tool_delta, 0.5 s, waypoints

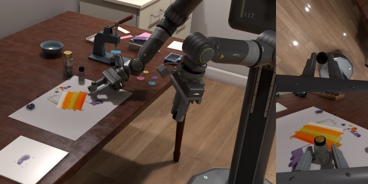R -131 890 1631, -83 38 -41, -44 0 90, 40. L 149 644 1073, -15 99 8, -31 -12 94, 24. Camera 912, 3 48 88, 100 -6 0

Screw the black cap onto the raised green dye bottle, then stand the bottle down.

R501500500501500500494 L500501500500500502496
